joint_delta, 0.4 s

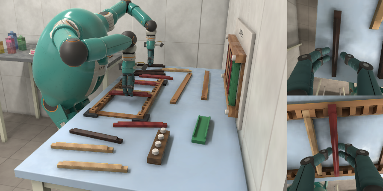R joints 71 78 -49 136 -95 93 -15, 358 -238 40, 4 -3 -100, -1 -100 3, 11, tips 0 -14 145, 12 14 146, -12 14 146. L joints 110 111 -106 136 -89 68 -36, 320 374 30, 0 1 -100, 15 -99 -1, 25, tips 0 22 146, 12 -21 147, -12 -20 147. Torso joints 434. Base. Camera 680 -1344 458, -21 91 -35, 97 23 1

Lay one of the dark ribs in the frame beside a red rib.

R494498496503493499503489t500510496i500493498m500493498 L481487490496479476509501t500500500i500499500m500500500
